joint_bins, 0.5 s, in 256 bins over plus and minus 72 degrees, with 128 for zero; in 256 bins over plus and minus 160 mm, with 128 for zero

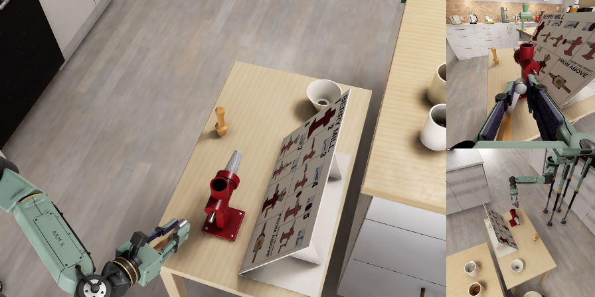R joints -72 105 98 90 142 100 -102, 727 488 155, 3 93 -36, 100 -4 -1, 22. Torso joints 594. Base. Camera 1147 176 1178, -37 44 -82, 81 58 -5

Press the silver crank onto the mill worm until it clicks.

156 129 158 95 127 131 94 0 128 128 128 128
